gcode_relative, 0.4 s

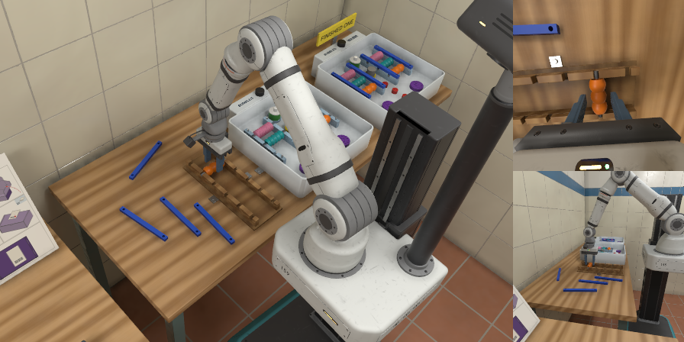R 47 -495 49, 0 0 -100, 8 -100 0, 44. Base. Camera 712 370 1255, -47 -47 -75, -76 65 7

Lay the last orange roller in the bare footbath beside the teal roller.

G91 G1 X-0.1 Y0.1 Z-13.3
